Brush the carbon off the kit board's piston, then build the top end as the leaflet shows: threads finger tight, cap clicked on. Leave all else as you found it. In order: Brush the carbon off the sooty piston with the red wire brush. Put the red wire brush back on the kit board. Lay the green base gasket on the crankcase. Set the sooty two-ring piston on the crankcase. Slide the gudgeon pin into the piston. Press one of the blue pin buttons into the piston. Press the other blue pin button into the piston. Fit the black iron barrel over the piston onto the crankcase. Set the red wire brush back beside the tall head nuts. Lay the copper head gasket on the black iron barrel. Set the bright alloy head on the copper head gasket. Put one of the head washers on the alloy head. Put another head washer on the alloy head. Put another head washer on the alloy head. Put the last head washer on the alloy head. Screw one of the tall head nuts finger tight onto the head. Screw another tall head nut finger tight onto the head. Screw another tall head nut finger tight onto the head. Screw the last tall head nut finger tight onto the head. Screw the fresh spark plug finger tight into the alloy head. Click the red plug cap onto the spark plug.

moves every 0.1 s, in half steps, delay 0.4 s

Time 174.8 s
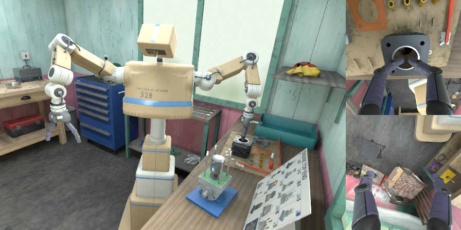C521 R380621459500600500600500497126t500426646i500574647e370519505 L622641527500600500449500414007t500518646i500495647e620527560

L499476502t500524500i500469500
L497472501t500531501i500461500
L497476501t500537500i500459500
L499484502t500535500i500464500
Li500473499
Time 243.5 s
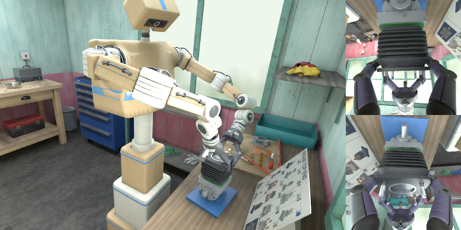C521 R554622426528590533424500565098t500442646i500556647e490533380 L564622438450563441576500435097t500557646i500443647e571555523

R495500502t500520500i500469498 L497500501t500483501i500532499
Rt500507501i500490501 Lt500494501i500511501
Rt500499500i500501500 L497498503t500501500i500499500
Rt500497500i500504500 Lt500504500i500497500
Rt500496500i500505500 Lt500505500i500496501
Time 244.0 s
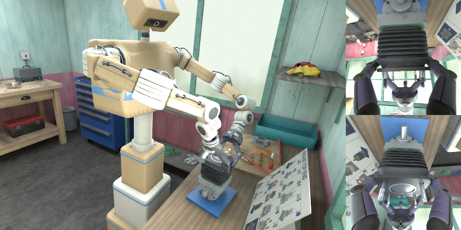C521 R554623426528590533424500565098t500442646i500556647e490534381 L564623438450563441576500435097t500557646i500443647e570555522

Rt500492500i500511500 Lt500511500i500491501
Rt500493500i500509500 Li500492500
R497498501 Lt500505500i500496500
Rt500499500i500501500
Rt500501500 Li500501500
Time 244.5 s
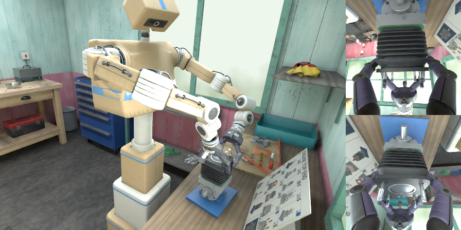C521 R554623427528590533424500564107t500437646i500560647e490534381 L564624438450563441577500436107t500561646i500437647e570555522

R496494499 L496494505i500501500
R493476495e501482496 L504478512
R490454492e495466490 L512458521
R485436488 L517442529
R483424483 L520430534t500495500i500505500
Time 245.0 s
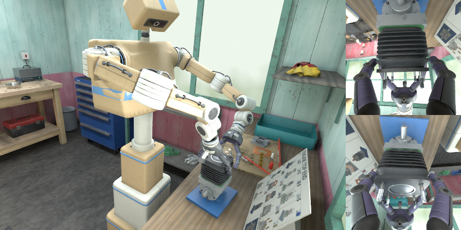C521 R554623427528590533423500564120t500431646i500568647e490534381 L564624438450563441577500436120t500568646i500432647e570555522

R478426478502506501500 L512426538504496501500t500489500i500511500
R473430467503512503500 L507426541508492503500t500489500i500511500
R460448450502522505500 L505454557514484507500t500492500i500511500
R450470436504530506500 L505484572520476509500t500495500i500511500
R446480430506536506500 L502498579522472510500t500496500i500511500
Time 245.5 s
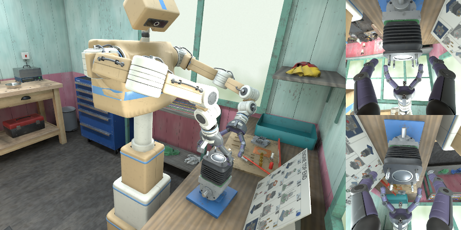C521 R551609423528590533424500565120t500432646i500568647e486525376 L569611444451564441577500436114t500565646i500435647e575551530

R445482428504536506500e432492465 L503502582520472509500t500495500i500511500
R443482427504536506500e427490468 L505504582520472509500t500493500i500511500
R445482428504536506500e430490475 L505504582520470509500t500492500i500511500
R446480426506536506500 L505502582521470507500t500492500i500512500
R446480430507536505500 L506502580519470507500t500492500i500512500
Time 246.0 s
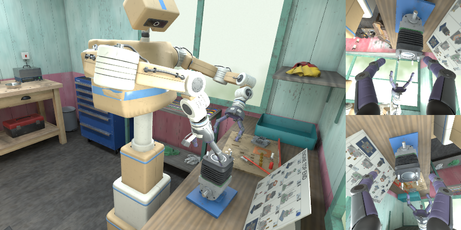C521 R539598407533590529444494582120t500432646i500568647e471519366 L571603461459571442588514455085t500553646i500452647e579550549

R445480428508538503500 L507504583516468508500t500493500i500512500
R446482426508536503500 L505504582514468507500t500491500i500513500
R445482428506536502500 L506502580514468507500t500489500i500512500
R447480428506536502500 L506502580514468507500t500488500i500506500
R450482436508532503500 L506504580513468507500t500487500i500505500
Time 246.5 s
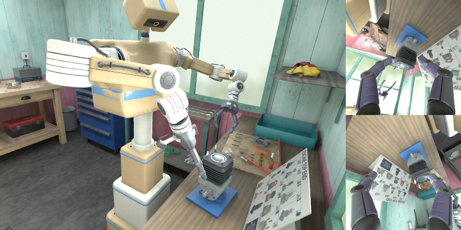C521 R525594387538590522475487596120t500432646i500568647e449517359 L574605484470578445595526486058t500542646i500468647e576549570

R457484442506528502500 L506504580513468507500t500487500
R467488456504522501500 L506504580513466507500t500495498i500510497
R476490471502516501500 L506504580513466507500t500495500i500501500
R486494485502508501500 L508504581511466506500t500498500
L508504581508466503500
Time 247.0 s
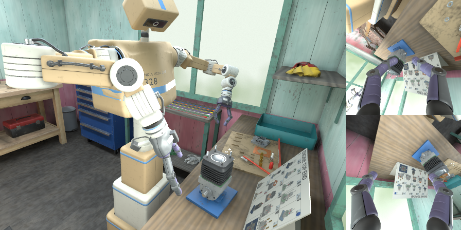C521 R511589367542589515507480598120t500432646i500568647e428519358 L576607506482584448593532519029t500526647i500480647e568544589

L505504582508464503500i500498500
L505504582505464504500
L505504582505464504500
L506504580505464504500
L506504580505464504500
